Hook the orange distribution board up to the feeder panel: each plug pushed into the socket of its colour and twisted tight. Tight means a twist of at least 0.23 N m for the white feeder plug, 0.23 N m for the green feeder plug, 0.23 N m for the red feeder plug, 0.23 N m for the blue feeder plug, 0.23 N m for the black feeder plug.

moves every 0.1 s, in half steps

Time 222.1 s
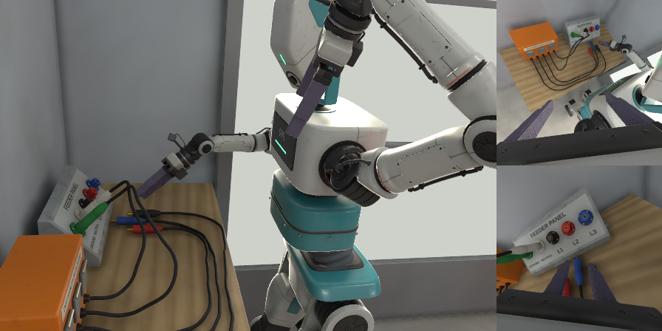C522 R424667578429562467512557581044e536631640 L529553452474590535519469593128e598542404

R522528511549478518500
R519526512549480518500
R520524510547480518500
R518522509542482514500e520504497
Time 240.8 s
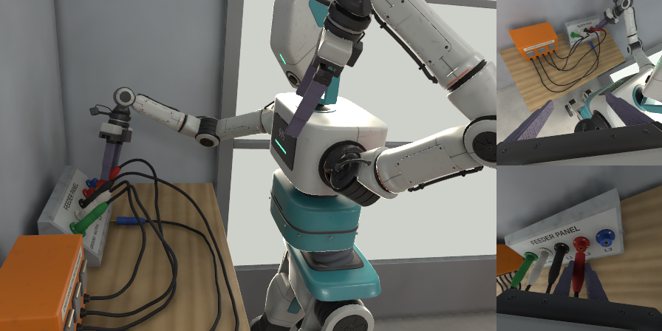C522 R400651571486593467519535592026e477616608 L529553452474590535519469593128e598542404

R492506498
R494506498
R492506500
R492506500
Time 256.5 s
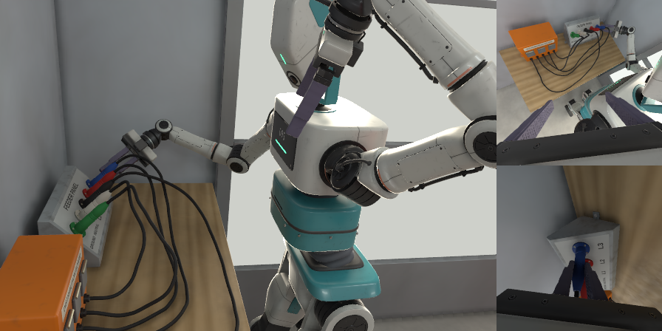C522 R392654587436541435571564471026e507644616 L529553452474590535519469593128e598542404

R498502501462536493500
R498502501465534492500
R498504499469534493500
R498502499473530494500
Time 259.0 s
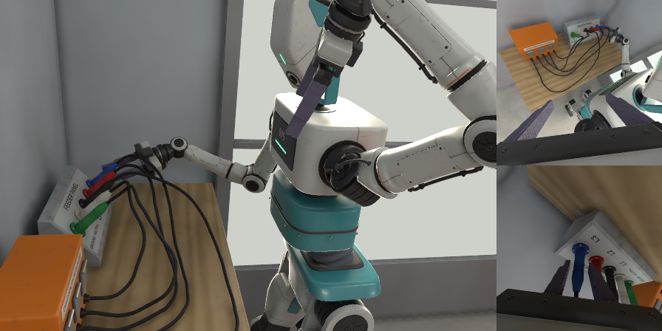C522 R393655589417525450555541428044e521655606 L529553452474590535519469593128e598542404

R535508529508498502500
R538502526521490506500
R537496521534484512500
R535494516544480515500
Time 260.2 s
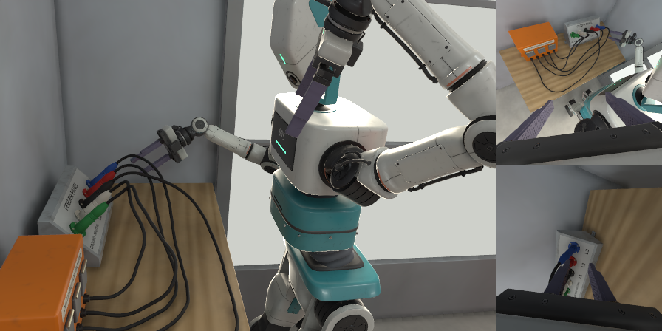C522 R416652601426548453545587519044e537645628 L529553452474590535519469593128e598541404

R527490514546480513500
R520494510534486512500
R512496508521490508500
R505498504510494503500
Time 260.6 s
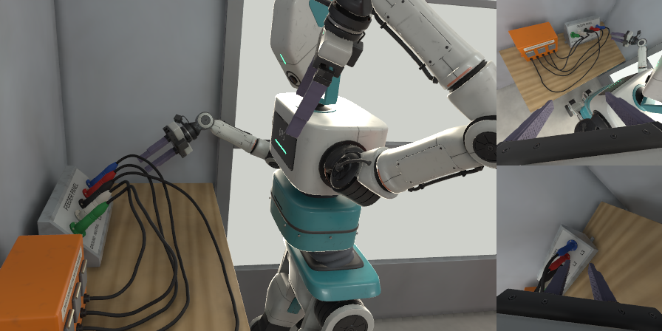C522 R421650604426554458534582546044e541641631 L529553452474590535519469593128e598541404

hold
R501500498500500500500
hold
R500500500
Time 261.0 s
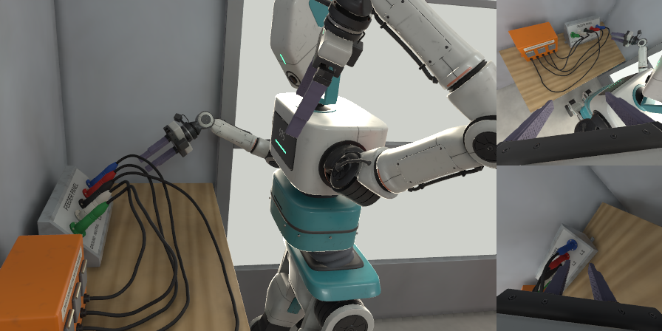C522 R421650603427554459533581548044e541641632 L529553452474590535519469593128e598541404

hold
hold
hold
hold
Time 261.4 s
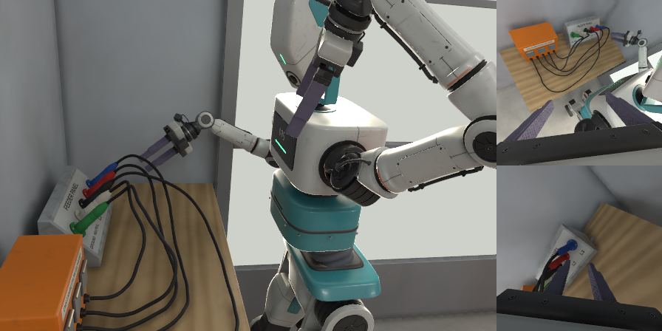C522 R421650604427554458533582548044e541641632 L529553452474590535519469593128e598541404

hold
hold
hold
hold
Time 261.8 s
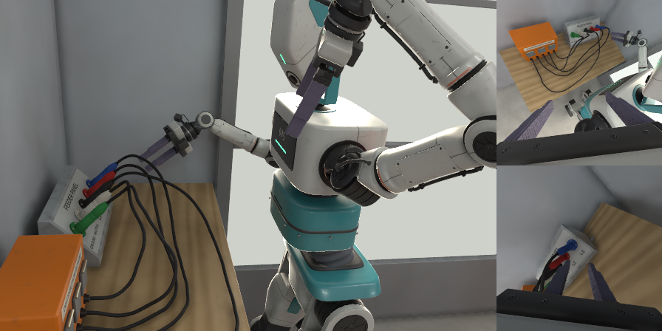C522 R421650604427554458533582548044e540641632 L529553452474590535519469593128e598541404

done
